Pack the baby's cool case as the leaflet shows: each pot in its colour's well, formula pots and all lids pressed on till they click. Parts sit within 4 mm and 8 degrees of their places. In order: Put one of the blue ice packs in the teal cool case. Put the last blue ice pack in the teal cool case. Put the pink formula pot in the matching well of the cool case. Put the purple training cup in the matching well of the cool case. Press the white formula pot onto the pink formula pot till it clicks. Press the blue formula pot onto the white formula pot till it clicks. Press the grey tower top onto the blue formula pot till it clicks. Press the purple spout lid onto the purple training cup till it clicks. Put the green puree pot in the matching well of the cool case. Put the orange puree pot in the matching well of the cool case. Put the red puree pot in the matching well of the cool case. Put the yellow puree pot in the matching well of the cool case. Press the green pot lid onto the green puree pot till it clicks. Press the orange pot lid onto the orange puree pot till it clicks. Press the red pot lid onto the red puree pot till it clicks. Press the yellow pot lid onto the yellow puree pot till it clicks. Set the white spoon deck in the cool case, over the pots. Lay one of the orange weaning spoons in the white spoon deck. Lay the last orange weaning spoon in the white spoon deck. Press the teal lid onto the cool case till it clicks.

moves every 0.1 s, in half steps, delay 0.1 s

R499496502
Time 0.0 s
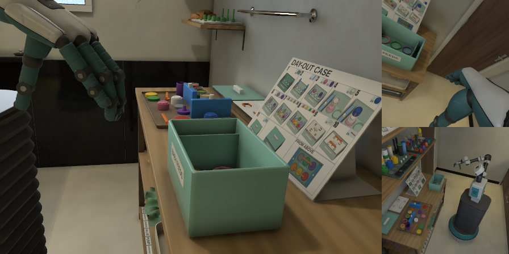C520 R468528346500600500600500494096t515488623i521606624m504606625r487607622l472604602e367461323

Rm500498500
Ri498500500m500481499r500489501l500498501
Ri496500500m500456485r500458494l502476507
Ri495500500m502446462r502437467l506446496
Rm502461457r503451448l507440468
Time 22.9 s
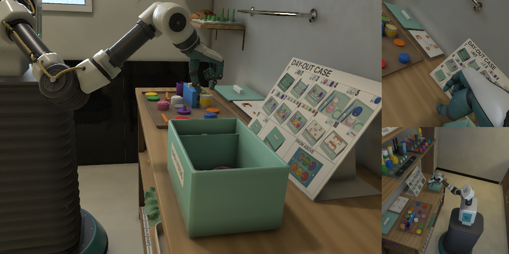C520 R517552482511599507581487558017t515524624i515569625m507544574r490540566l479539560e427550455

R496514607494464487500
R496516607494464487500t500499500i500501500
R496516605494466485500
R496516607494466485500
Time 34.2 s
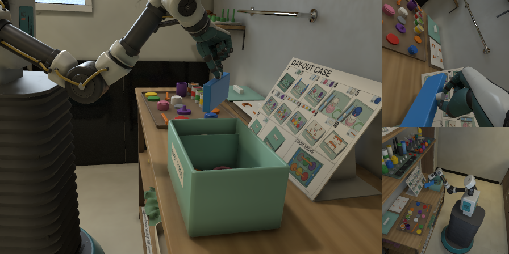C520 R525539466539592496541487590004t515532624i516559625m507545563r490543556l478542551e440547458

R505494389498538499500
R505494389498538501500
R505494391500536500500
R506494388499536498500
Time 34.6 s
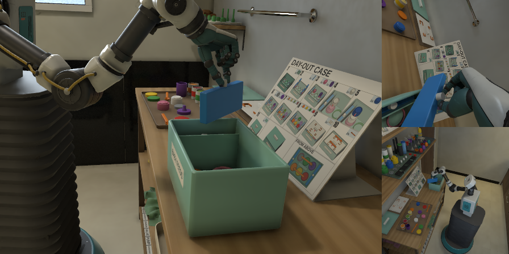C520 R526538442536592485564487575004t515532624i516559625m507545563r490543556l478542551e438548445

R506494388499538498500
R505494389498538499500
R505494389498538501500
R506492386500538500500
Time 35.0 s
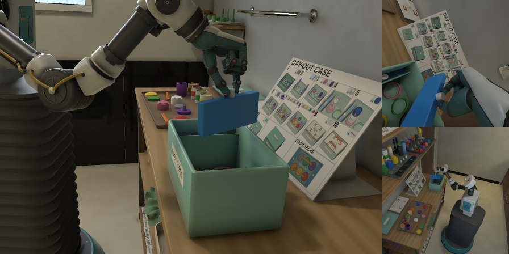C520 R528538418532592476582486556004t515532624i516559625m507545563r490543556l478542551e435545433

R507492390499538498500
R504494395498536499500
R503494414498530499500
R503492437498522499500
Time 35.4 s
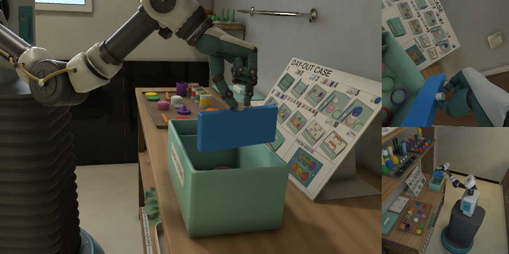C520 R529538393524592469594487532004t515532624i516559625m507545563r490543556l478542551e435539426

R501492466498512499500
hold
R497494503
hold
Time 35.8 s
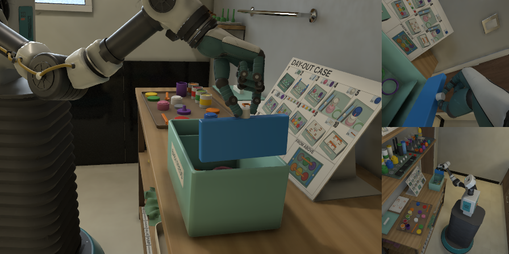C520 R529538384521592466597486522004t515532624i516559625m507545563r490543556l478542551e436536424

hold
hold
R496508509497502505500
R497522513496502509500
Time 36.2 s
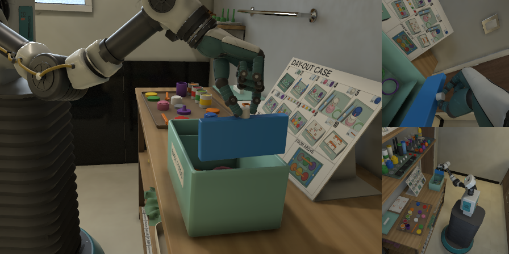C520 R529538384521592466597486522004t515532624i516559625m507545563r490543556l478542551e435537424

R499532511
R499530502499500502500
R496528495
R498524494
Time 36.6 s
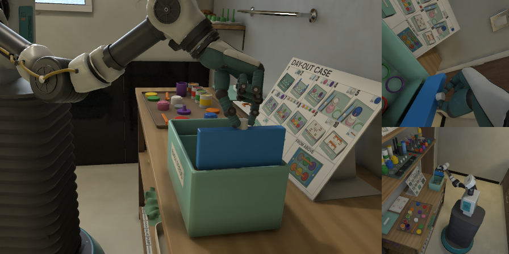C520 R529545385517592464597491522004t515532624i516559625m507545563r490543556l478542551e435539426

R499522498
R499522502
R497514503
hold
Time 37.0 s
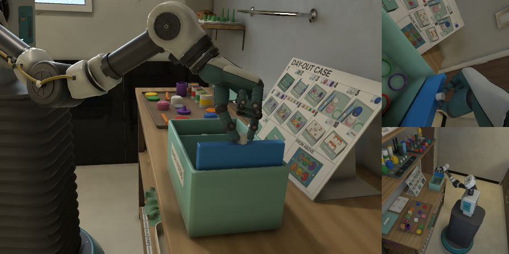C520 R529550384516592464597491522004t515532624i516559625m507545563r490543556l478542551e434541426

hold
Rt500515495
hold
hold
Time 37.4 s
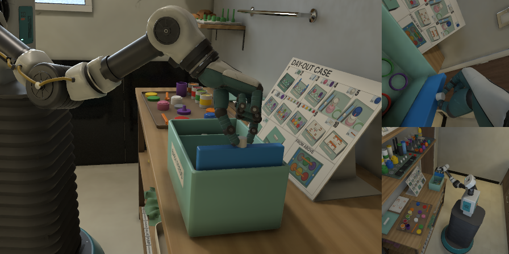C520 R529552384516592464597491522004t515532624i516559625m507545563r490543556l478542551e434542425

R497492503
hold
hold
hold
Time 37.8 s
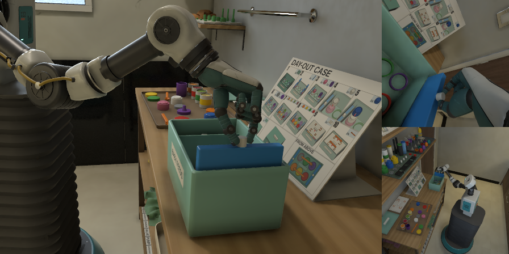C520 R529551384516592464597491522004t514533624i516559625m507545563r490543556l478542551e434542425

R497524503
R497554503
R497576503502500501500
R498570501504500501500
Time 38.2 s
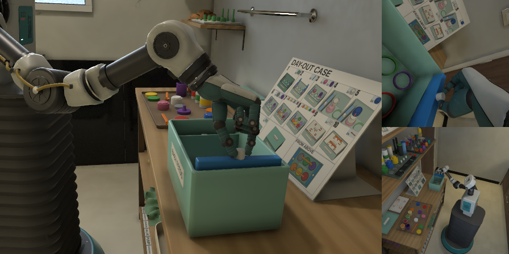C520 R529559384516592464597491522004t514533624i516559625m507545563r490543556l478542551e432545426

R498560501504500501500
R498540501504500499500
R496524501
R496516501
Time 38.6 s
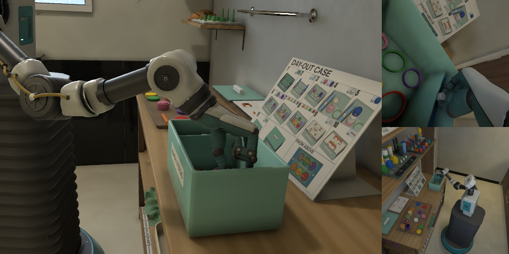C520 R529571384516593467597491521004t514533624i516559625m507545563r490543556l478542551e429548426

R497508503
R499498502500500500500
hold
hold
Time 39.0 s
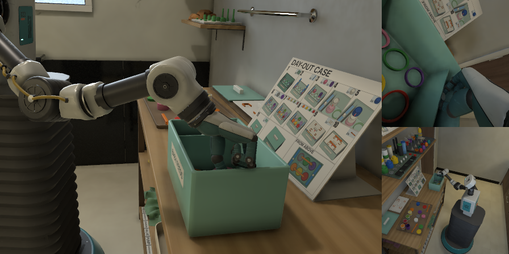C520 R529574384516593467597491521004t514533624i516559625m507545563r490543556l478542551e429549426

Rt501511497i501491497
Rt500504499i500497499
Rt500499500i500501500
Rt500497500i500503500
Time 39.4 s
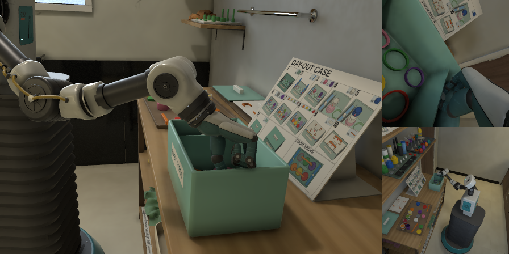C520 R529574384516593467597491521005t514532624i516560625m507545563r490543556l478542551e429549426

Rt500495500i500504500
R497496503t501493500i500507500m500498503r500499502l501498502
Rt501496500m500499503r500498506l500499503
Ri499503500m499499509r500499504l501498506
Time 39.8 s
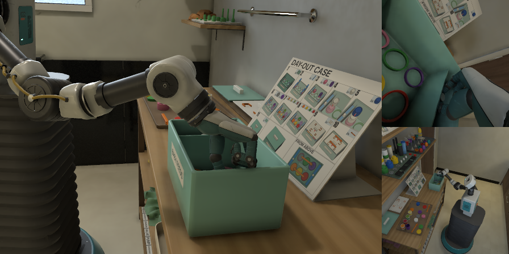C520 R529573384516593467597491521014t515526624i516566625m507544565r490542557l478540553e429549426

Rm499499507
Rm500500506r500500502l500500503
Rl500500502
Rr500500502
Rm500500501r500500502
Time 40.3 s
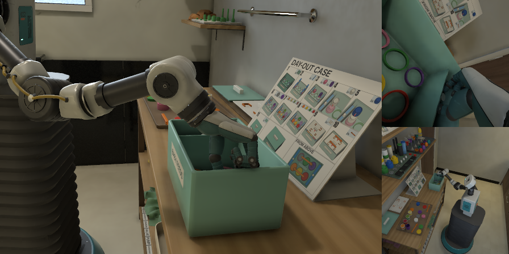C520 R529574384516593467597491521015t515525624i515568625m507543573r490541563l478539559e429549426

R499490502r500500502l501500501
R497464505r500500502
R494436510t500499500i500502500
R488428530505500503500r500499501
R478440556512498505500t500496500i500504500r500499501
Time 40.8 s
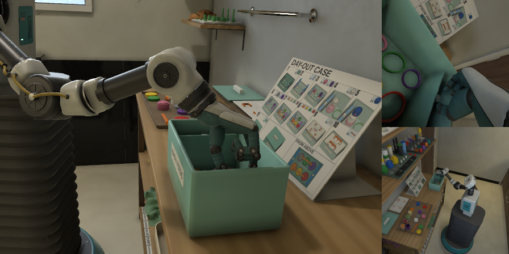C520 R529567385516593467597491521016t515525624i515569625m507543574r490541565l479539560e430548425

R472460580519498507500t500497500
R467482592524498510500t500495500i500504500
R464492601526498511500t500497500
R464494601525498510500t500495500i500504500
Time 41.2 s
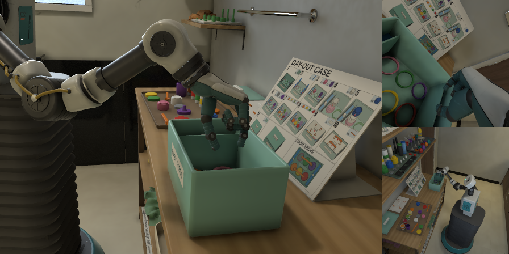C520 R524559400512597478597493521022t515521624i515573625m507543574r490540566l479539560e429550428

R462496604525498510500t500497500
R462496604525498510500t500496500i500504500
R464494603525498510500t500497500
R464496601526496511500t500495500i500504500
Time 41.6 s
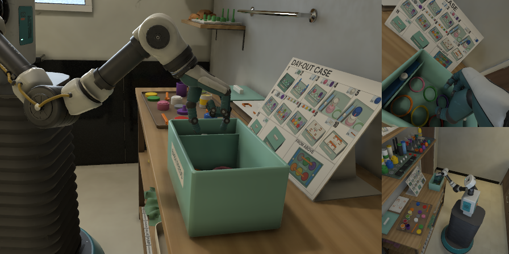C520 R518559418507600494598495521027t515517624i515577625m507543574r490540566l479539560e427556434

R462496604526496511500
R464496601525498510500t500495500i500505500
R464496603525498510500
R464496603525498510500t500496500i500505500
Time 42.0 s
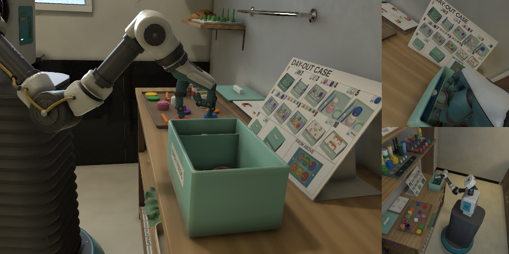C520 R509558443500599514597497522036t515512624i515582625m507543574r490540566l479539560e426561442

R468506594525496510500i500503500
R471520583524496510500
R477552558514498506500
R487576535
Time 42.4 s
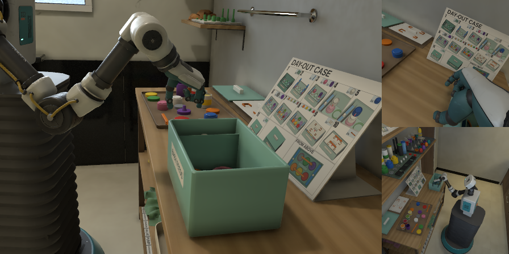C520 R503560463493595531597500524041t515508624i515586625m507543574r490540566l479539560e423566452

R494576516
R498558507
R498530501
R498510501500500500500
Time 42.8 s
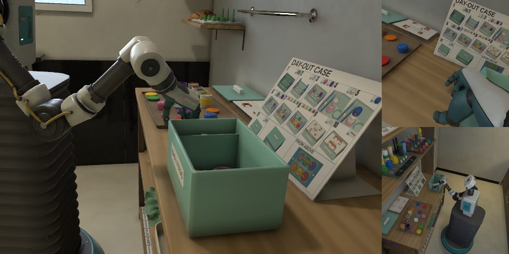C520 R501575467492594533597500524042t515508624i515586625m507543574r490540566l479539560e416572457

hold
hold
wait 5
B499502503
B498507513
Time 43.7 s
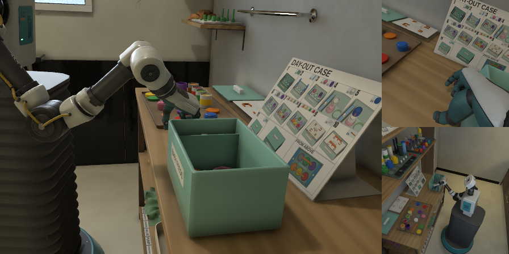C520 R501577467492594533597500524042t515508624i515586625m507543574r490540566l479539560e415573456

B495514528
B493521543
R498496507 B490528556
B488532565
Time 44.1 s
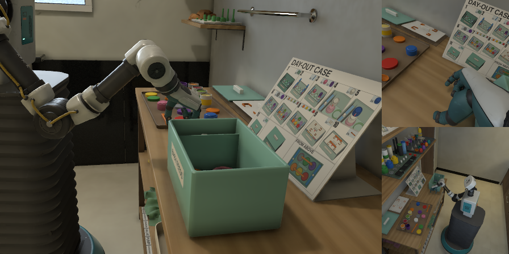C520 R502577482489594533595500531042t515508624i515586625m507543574r490540566l479539560e417573466

B487535571
B486537574
B486537574
B487535571
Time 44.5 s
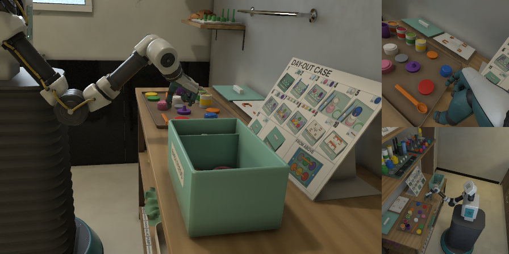C520 R499577520484594530588500548042t515508624i515586625m507543574r490540566l479539560e418573492

B488531564
B490526554
B492521542
B495514528
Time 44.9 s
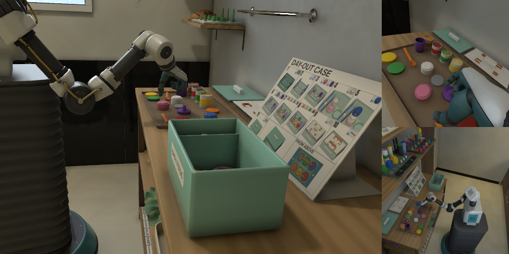C520 R487577565478594525576500565042t515508624i515586625m507543574r490540566l479539560e415573516

B498506512
hold
hold
R499522498 B500500500
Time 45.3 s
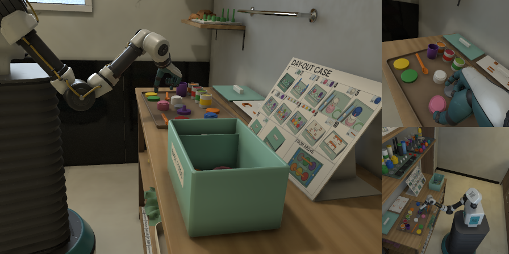C520 R482577575476594524572500569042t515508624i515586625m507543574r490540566l479539560e413573523

R496546501
R494558502
R496552501
R498542501
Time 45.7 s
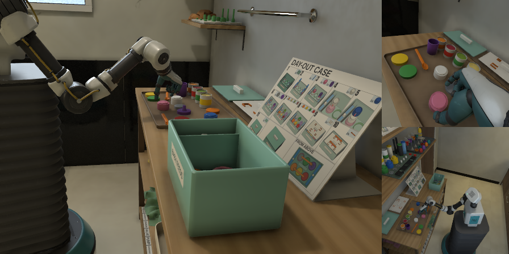C520 R483585575476594524572500569042t515508624i515586625m507543574r490540566l479539560e410575521

R498528501
R498512501502500499500
hold
hold
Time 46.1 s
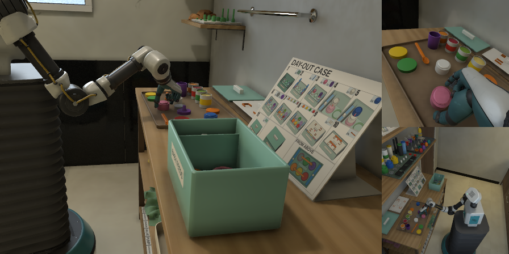C520 R483592575476594525572500569042t515508624i515586625m507543574r490540566l479539560e408577520

Rt500506500i500494500
Rt500512500i500488500
Rt500512500i500488500
Rt500510500i500489500
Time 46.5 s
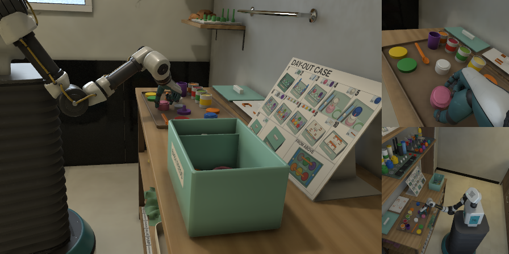C520 R483592575476594525572500569037t515511624i515583625m507543574r490540566l479539560e408577520

Rt501500500i501496500
Rt501507499i501490498m500500498r500500498l500500498
Rt501514497i502484496m500500497r500500497
Rt501517497m500500497r500500497l501500497
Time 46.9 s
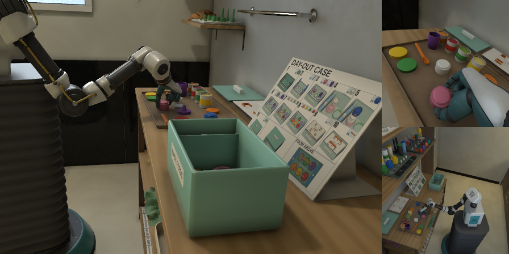C520 R483592575476594525572500569029t515515625i515575626m507543573r490540566l479539559e408577520

Rt501520497i502483497m500500497r500500497
Rm500500497r500500497l501501497
Rm500500497r500500497
Ri502482496m500500497r500500497l500500498
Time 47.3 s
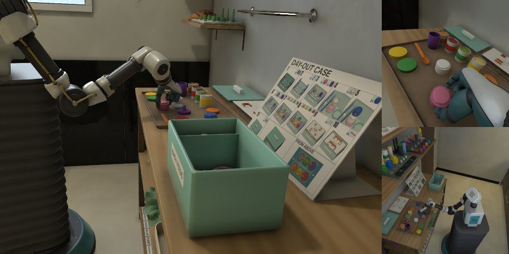C520 R483592575476594525572500569027t515517625i515575625m507543569r490540561l479539556e408577520

Rt500518496m500500497r500501497l500500498
R498494501
R498482501m500500497r500501498l500501498
R501468496
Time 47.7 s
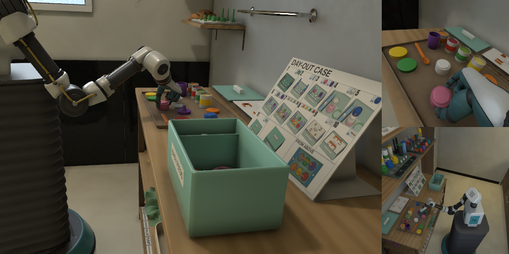C520 R483592575476594525572500569027t515517624i515575625m507543566r490541558l479540553e408577520

R512458482500506500500
R525456464500514500500m500502499r500501499l500501499
R544460440500522500500
R555464422500528500500
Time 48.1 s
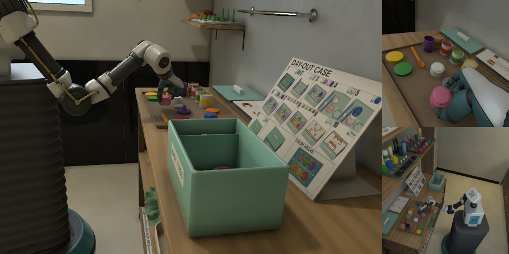C520 R486585571477594526575500566028t514517624i515575625m507544563r490541557l478541551e412575517

R561464415500530500500r499502499
R563462414500532500500
R563462414500532500500
R563462414499532498500
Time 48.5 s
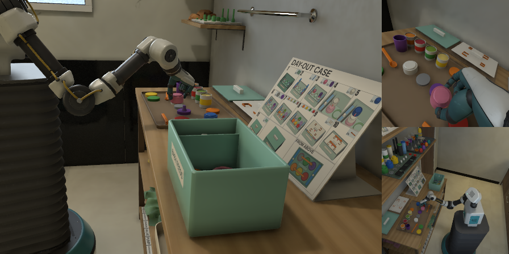C520 R497579556482594530586500551028t514517624i515575625m507545563r490543556l478542551e420571502

R562464416499532498500
R562464416500532500500
R562464416500532500500
R561464415500532500500
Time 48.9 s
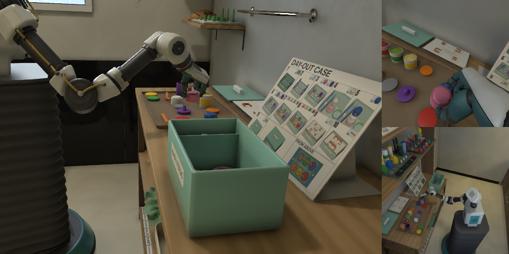C520 R512571536491594534596500527028t514517624i515575625m507545563r490543556l478542551e426564490

R561462415499532498500
R560462417498532499500
R562462416498532499500
R562464416500532500500
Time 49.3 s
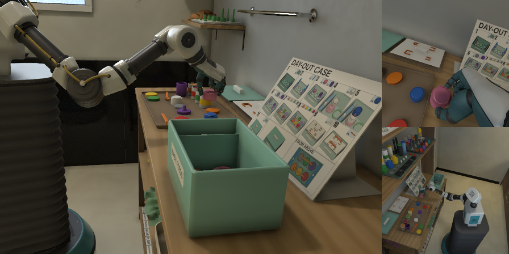C520 R526564518498594535600500504028t514517624i515575625m507545563r490543556l478542551e432556483

R560464417500532500500
R557464420499530498500
R548470433498526499500
R534476451498520499500
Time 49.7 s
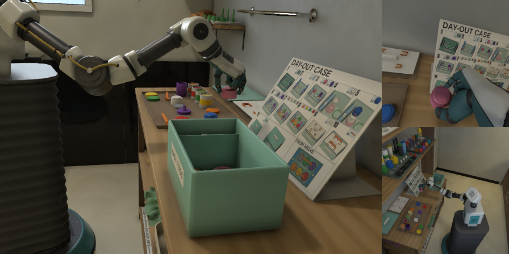C520 R539558500506594535598501482028t514517624i515575625m507545563r490543556l478542551e439546483

R516486475
R502492493499504498500
hold
hold
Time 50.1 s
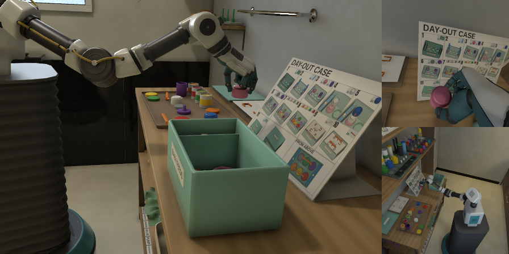C520 R545555493509594534596500473028t514517624i515575625m507545563r490543556l478542551e442542485

hold
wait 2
R497496503
hold
hold
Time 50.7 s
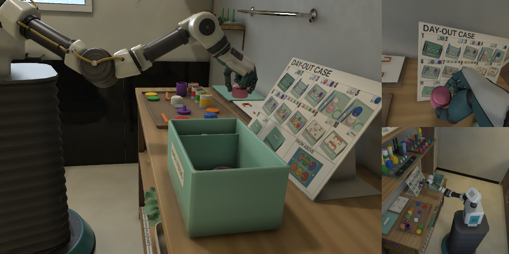C520 R545555494510594534596500473028t514517624i515575625m507545563r490543556l478542551e442542485

hold
B500499496
B499494482
B498488464
B498483448
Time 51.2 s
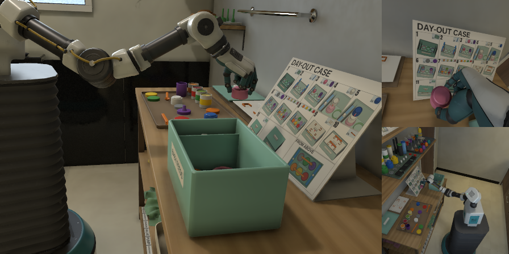C520 R543555486511594533595500470028t514517624i515575625m507545563r490543556l478542551e441542482

B497481440
B497480439
B498483446
B499488460
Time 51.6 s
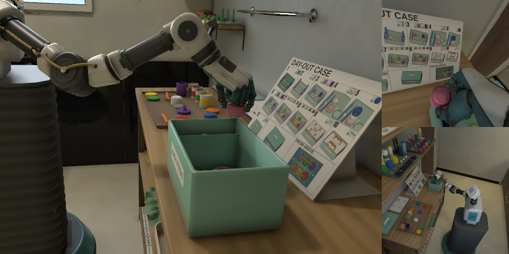C520 R534555444516594531589500454028t514517624i515575625m507545563r490543556l478542551e432542459

B499494479
hold
hold
hold
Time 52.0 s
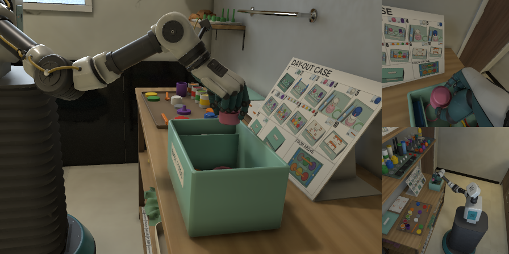C520 R529555432518594530586500449028t514517624i515575625m507545563r490543556l478542551e427542450

hold
hold
hold
hold
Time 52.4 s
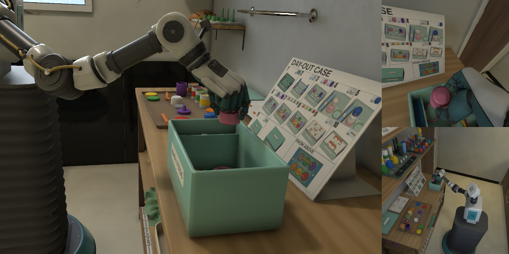C520 R529555432518594530586500449028t514517624i515575625m507545563r490543556l478542551e427542450

R497524503
R497556503498500501500
R497584503
R498590501
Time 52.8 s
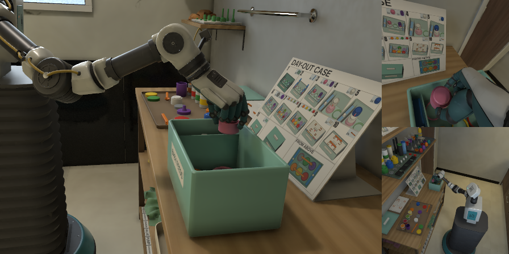C520 R529563432517594530586500449028t514517624i515575625m507545563r490543556l478542551e426544450

R496592501
R496586501
R497568503
R497548503
